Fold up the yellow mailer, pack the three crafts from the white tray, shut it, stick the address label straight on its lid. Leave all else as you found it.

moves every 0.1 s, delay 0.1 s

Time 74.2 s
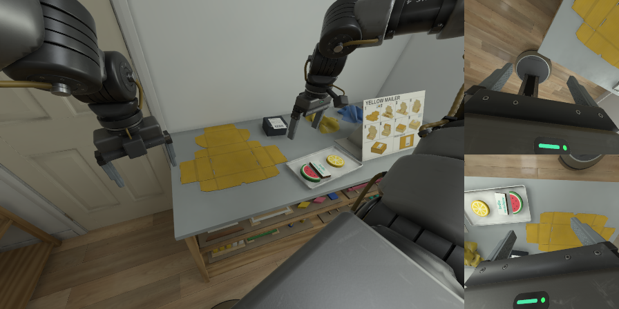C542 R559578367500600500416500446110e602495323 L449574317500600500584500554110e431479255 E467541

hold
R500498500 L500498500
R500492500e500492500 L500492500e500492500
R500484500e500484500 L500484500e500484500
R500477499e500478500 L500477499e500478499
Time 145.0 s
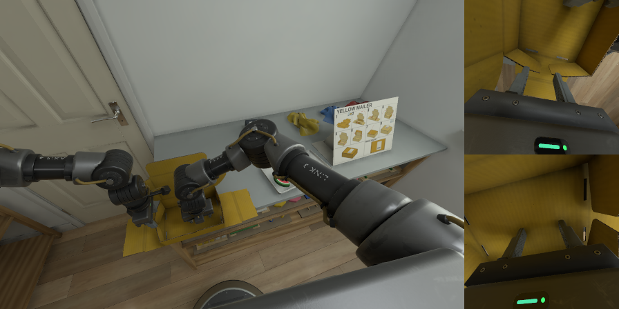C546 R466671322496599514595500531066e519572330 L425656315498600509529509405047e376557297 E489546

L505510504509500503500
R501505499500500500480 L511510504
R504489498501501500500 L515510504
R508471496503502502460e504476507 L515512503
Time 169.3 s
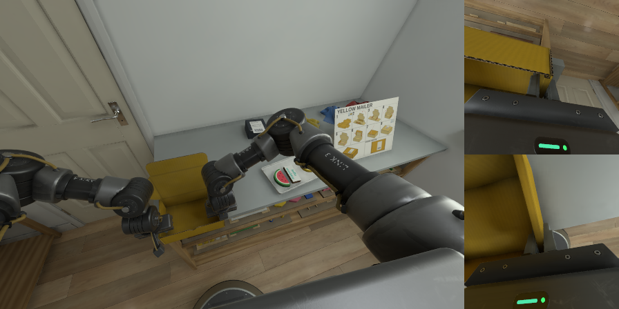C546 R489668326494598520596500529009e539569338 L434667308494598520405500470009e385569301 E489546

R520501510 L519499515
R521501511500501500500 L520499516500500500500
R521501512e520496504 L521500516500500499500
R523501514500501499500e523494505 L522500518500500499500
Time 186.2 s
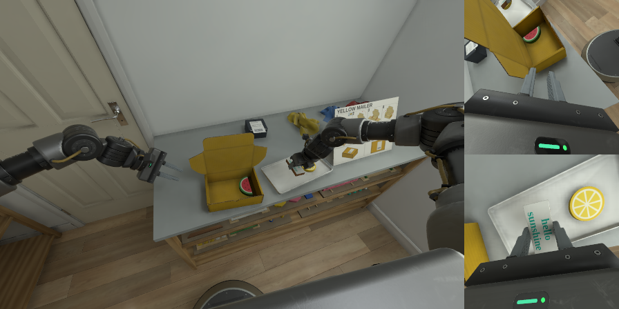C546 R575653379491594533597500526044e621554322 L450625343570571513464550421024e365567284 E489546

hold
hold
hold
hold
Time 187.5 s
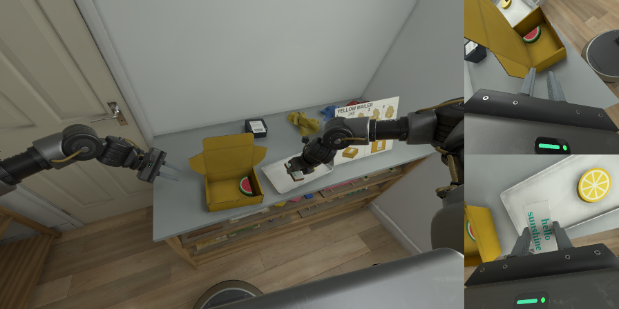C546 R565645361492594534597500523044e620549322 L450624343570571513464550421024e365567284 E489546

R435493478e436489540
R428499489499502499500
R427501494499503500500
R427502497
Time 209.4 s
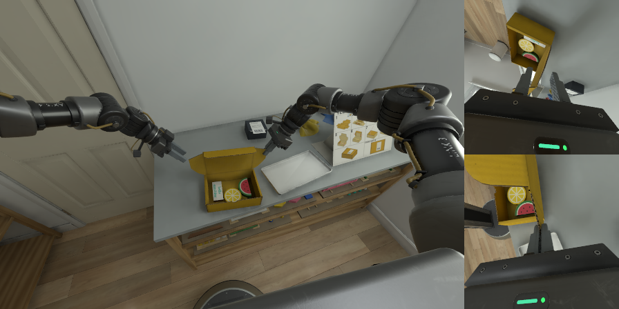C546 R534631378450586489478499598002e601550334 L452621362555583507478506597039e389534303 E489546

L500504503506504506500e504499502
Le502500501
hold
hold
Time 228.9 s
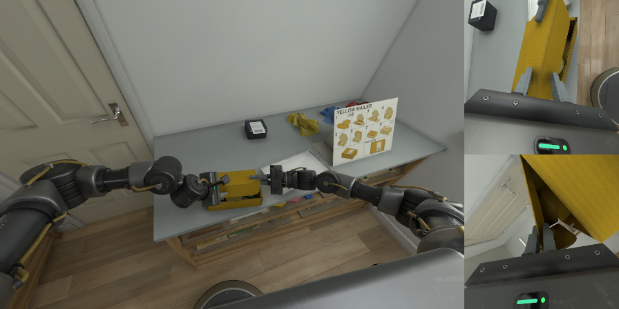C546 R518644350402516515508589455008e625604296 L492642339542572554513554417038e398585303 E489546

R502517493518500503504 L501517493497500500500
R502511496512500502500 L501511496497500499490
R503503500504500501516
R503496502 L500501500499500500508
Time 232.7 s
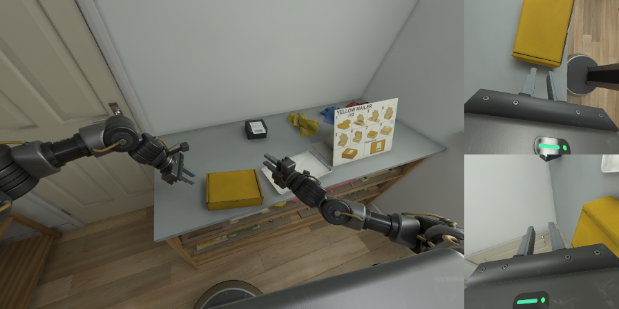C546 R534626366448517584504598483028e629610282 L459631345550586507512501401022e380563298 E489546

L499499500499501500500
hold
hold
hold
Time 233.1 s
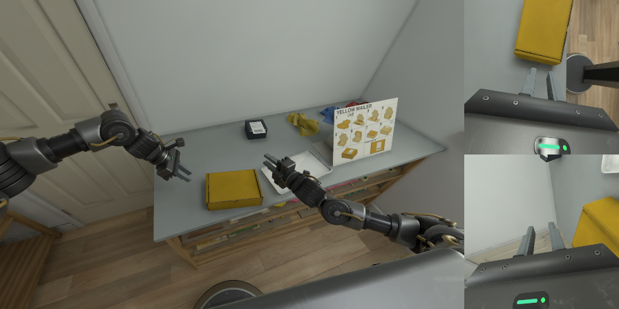C546 R534626366448516584503598483028e629610282 L458631345550586506512500401022e380563298 E489546

hold
hold
L501500498
L501499498
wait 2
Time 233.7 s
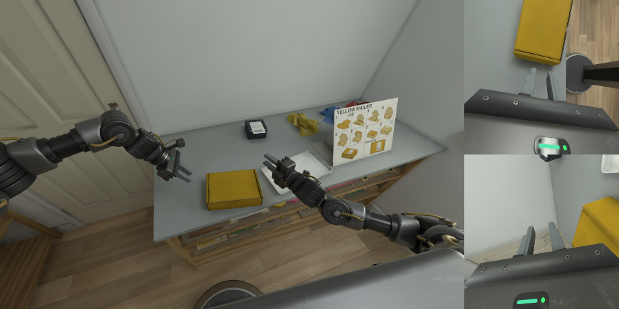C546 R534626366448516584503598483028e628610282 L459631345550586506512500401022e380563298 E489546

hold
B502500500
B512500500
B526500500
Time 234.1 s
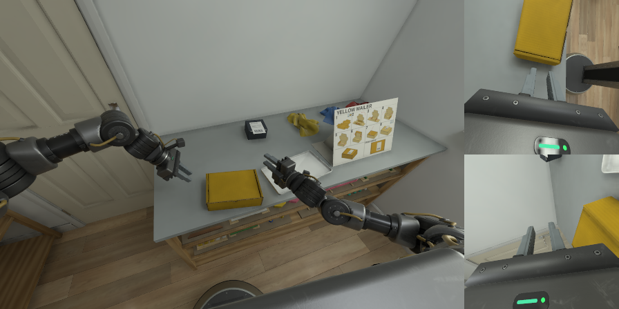C546 R534626367448516584503599483028e628610283 L459630346550586506512500401022e380563300 E489546

B536500500
B535500500
B522500501
L501498496500500501500
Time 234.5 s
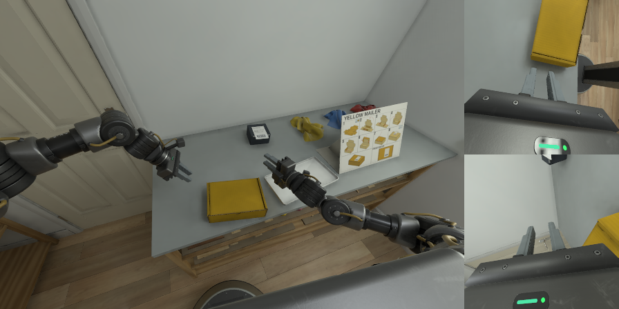C547 R534627366448517584504598482028e629610278 L459631344550586505512499401022e381563295 E489546

hold
hold
hold
hold
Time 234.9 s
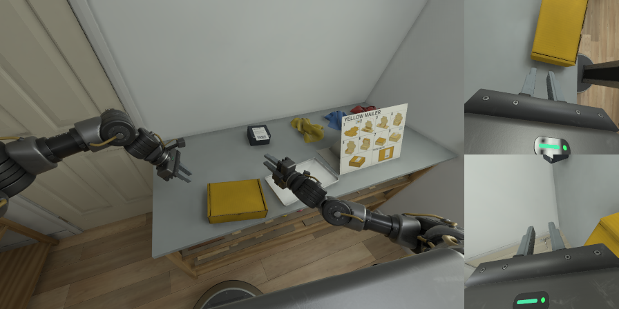C546 R534625367448515584503599484028e628610285 L459630346549587506512501401022e380563302 E489546

hold
hold
hold
hold
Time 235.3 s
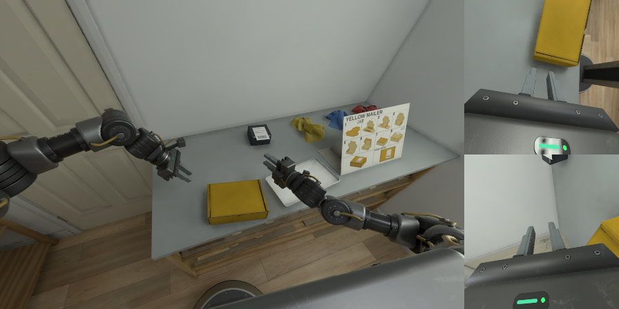C546 R534626366448516584503598483028e629610282 L459631345550587505512500401022e381563298 E489546

hold
R510504523500501500500
R520507545500502500500
R527507555500503500500
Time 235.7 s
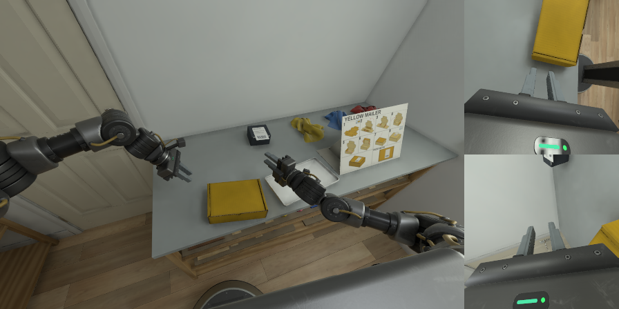C546 R536627372449516584503599483028e629610283 L459631345550587506512500401022e381563299 E489546

R528507552500503500500
R528507551500503500500
R526507552499503499500
R523509553499503499500
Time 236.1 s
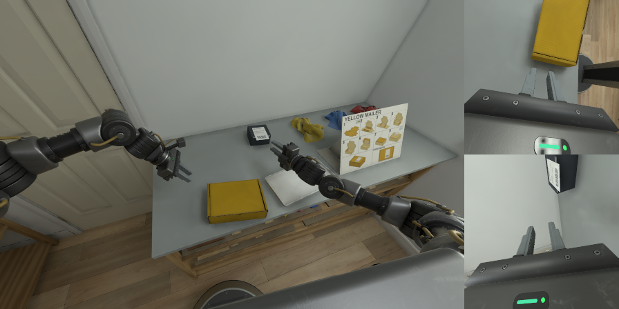C546 R548630396452516586502599483028e626606293 L459631345550587506512500401022e380563299 E489546

R518513553
R505522550500502500500
R492527544500501500500
R488520526
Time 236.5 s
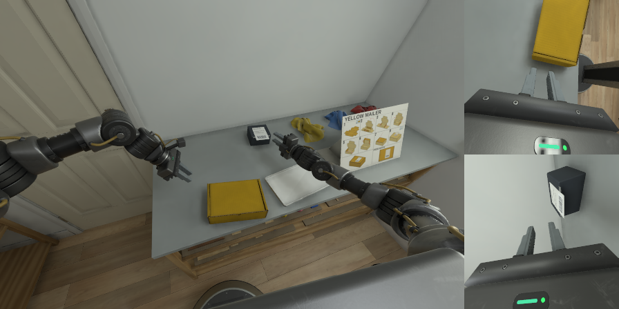C546 R551638417454516587502599483028e613609303 L459631345549587506512500401022e380563299 E489546

R494508511
R499501500
hold
hold
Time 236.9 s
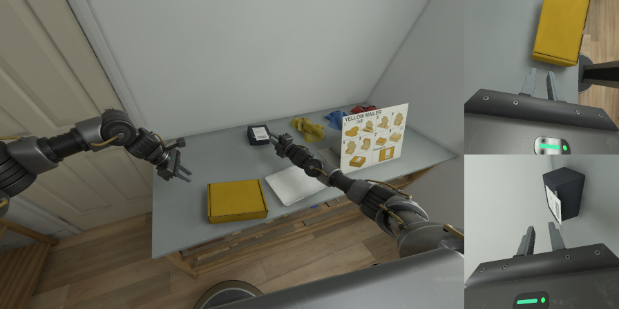C546 R550640419454516587502598483028e610610305 L459631345550587506512500401022e380563299 E489546

R497515507 L524506502
R494529514500499500500 L547511504
R490535522 L562514504500501500500
R491528525 L558512505
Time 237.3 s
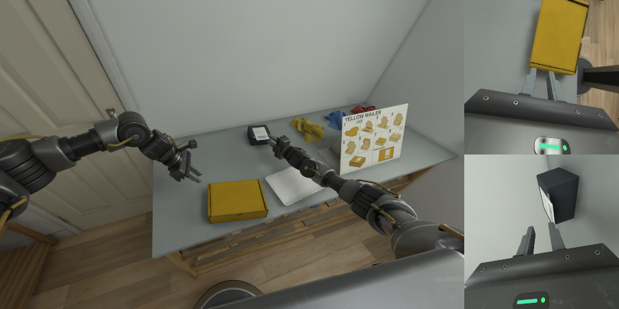C546 R548649424453516587502599483028e601613309 L474634346550587505511500401022e392566305 E489546

R489517521 L537508502
R490507515
R491501512 L499500499
R492500511500500500472
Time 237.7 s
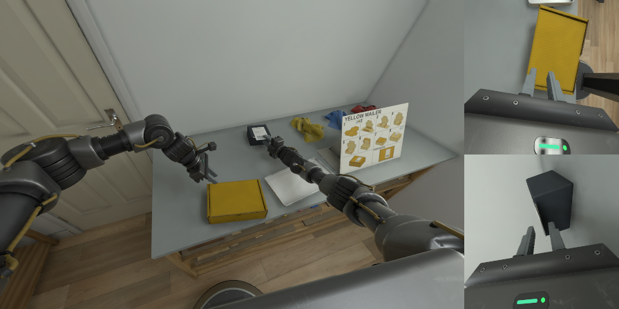C546 R544654431453516587502599483028e590613314 L483636347549587505511500401022e399568308 E489546

R496502508
hold
hold
R501499498 L500499499
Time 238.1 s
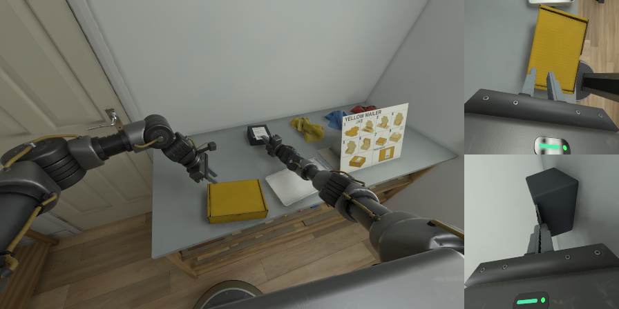C546 R543654434453515587502599484000e584612317 L483636347550587505511500401022e399568308 E489546

R502496490
R503490480
R506484473
R505481474500500500500
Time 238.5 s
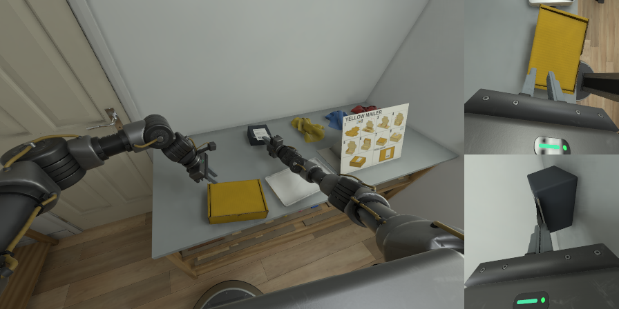C546 R544650427453516587502598483000e595613311 L483636347550587505511500401022e399568308 E489546

R503482476e533496484
R502482475
R503476466
R505469455
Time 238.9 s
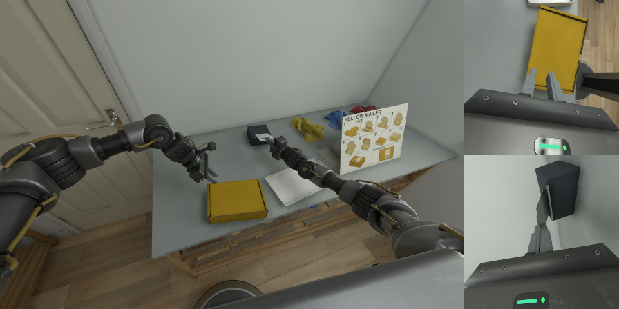C546 R545644418454517587503598482000e605612306 L483636347550587505511500401022e399568308 E489546

R501468448
R494474445
R482487446
R472497447
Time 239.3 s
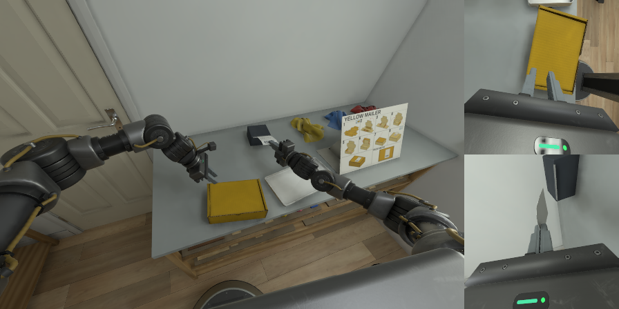C546 R543632394454517587503598482000e622609293 L483636347550587505511500401022e399568308 E489546

R467503447500501500500e496518480
R467504446
R467503446
R468504447
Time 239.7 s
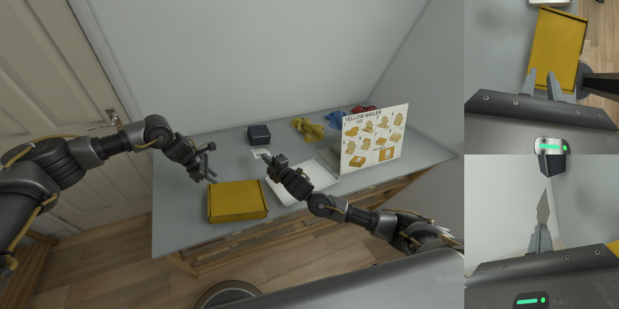C546 R530634372454517587503598482000e620618284 L483636347550587505511500401022e399568308 E489546

R467504447501501500500
R467504446
R467503447
R468503447
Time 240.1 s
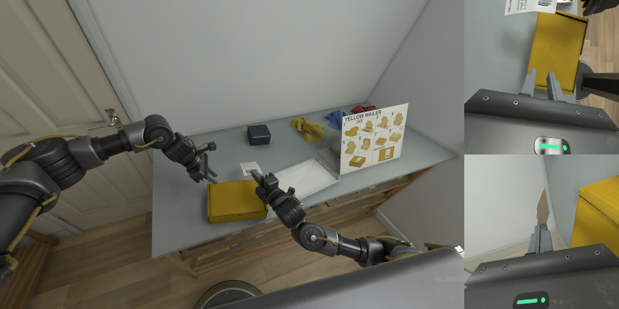C546 R517635350455517588503598482000e608632270 L483636347550587505511500401022e399568308 E489546

R467503446500501501500
R470503450e461524454
R480502468e474514471
R492501487e490505488
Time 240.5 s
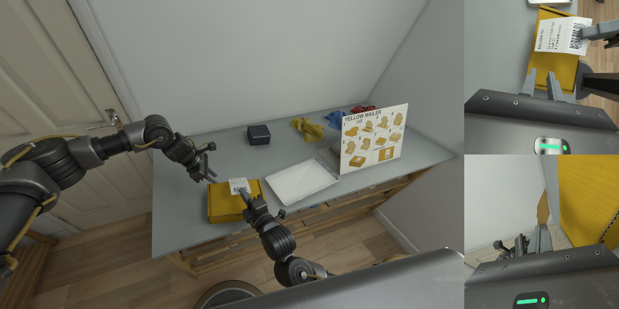C546 R507636332456517588502598482000e596640255 L483636347550587505511500401022e399568308 E489546

Re499500499
R501501501500500500500
hold
hold
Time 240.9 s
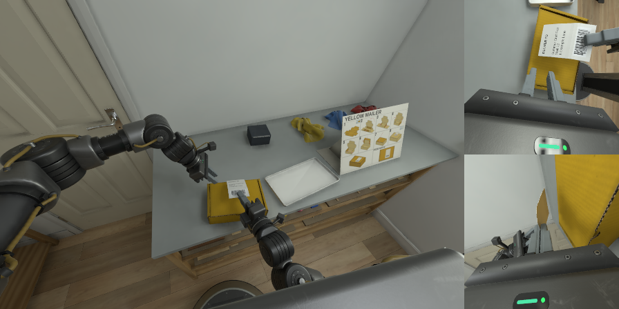C546 R506636331456517588502598482000e593641252 L483636347550587505511500401022e399568308 E489546

hold
hold
L500500500
hold
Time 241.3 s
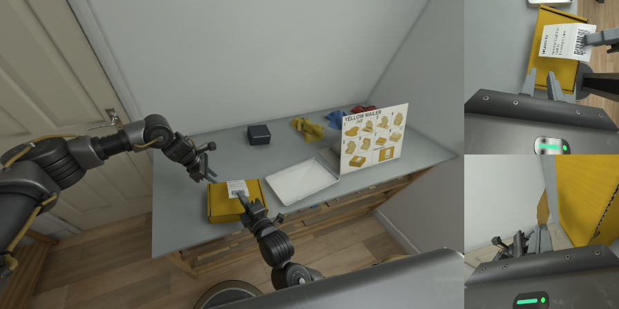C546 R506636331456517588502598482000e594641252 L483636347550587505511500401022e399568308 E489546

hold
hold
R500506501500501500500
R501513502500502500500
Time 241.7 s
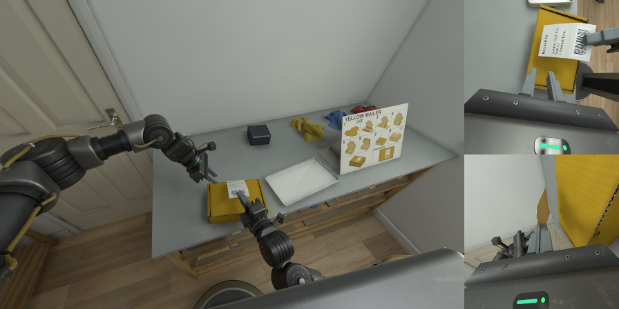C546 R506637331456517588502598482000e594641252 L483636347550587505511500401022e399568308 E489546

R501517502500502500500
R501517501 L501500500
R501516499500501500500 L511505501
R501514497 L522511502
